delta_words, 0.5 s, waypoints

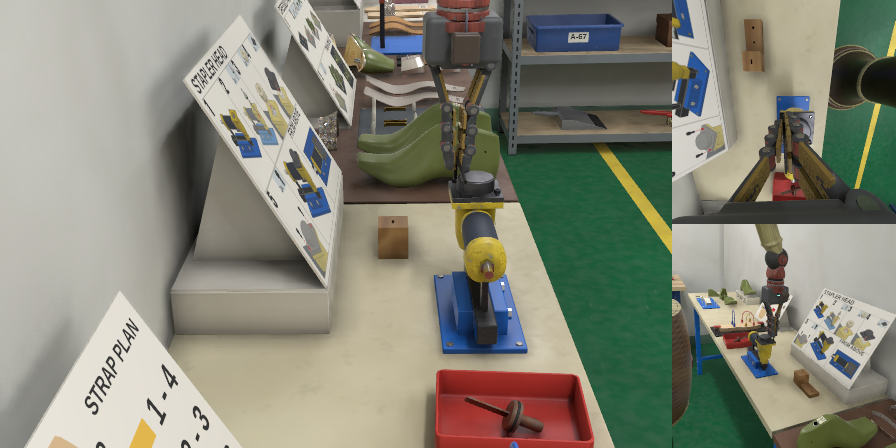R 144 366 1091, -2 100 0, 100 2 0, 3. Base. Camera 1355, -1 39 92, 100 3 0

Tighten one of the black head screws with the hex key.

R left 5 down 1 away 3 tipnear 1 cw 70 close 3 B500500500
